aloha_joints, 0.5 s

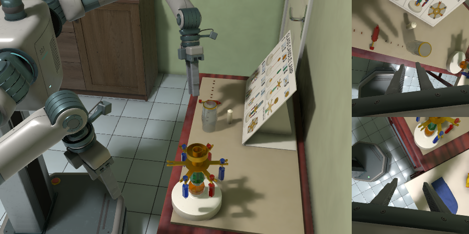R joints 116 95 -89 122 -73 102 -14, 387 -508 245, 14 15 -98, 71 -71 -1, 75. L joints 101 31 -101 102 102 -59 88, 612 22 143, 6 -40 -92, 32 -86 40, 32. Torso joints 642. Camera 592 -1168 988, -3 78 -63, 100 2 -2
[1.756, 0.533, -1.770, 1.787, 1.787, -1.028, 1.538, 0.25, 2.024, 1.654, -1.551, 2.127, -1.282, 1.788, -0.247, 0.59, 0.642]

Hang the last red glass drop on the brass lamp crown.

[1.754, 0.490, -1.921, 1.643, 1.571, -1.136, 1.060, 0.25, 2.025, 1.654, -1.550, 2.127, -1.281, 1.790, -0.246, 0.59, 0.642]
